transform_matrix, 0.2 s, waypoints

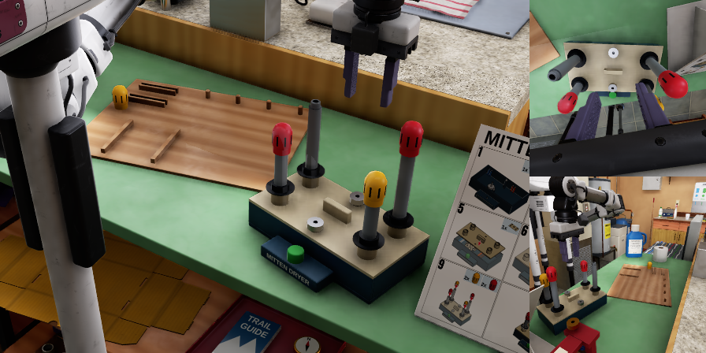R 560 -347 272, 0 0 -100, -7 -100 0, 46. Base. Camera -363 -627 768, 75 36 -56, 45 -90 2
matrix: 0.997 -0.074 -0.002 0.560 -0.074 -0.997 -0.005 -0.347 -0.002 0.005 -1.000 0.272; gripper: 0.046
base: 0.000 0.000 0.000

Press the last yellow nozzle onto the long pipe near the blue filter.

matrix: 0.997 -0.074 -0.003 0.576 -0.074 -0.997 -0.001 -0.295 -0.003 0.001 -1.000 0.259
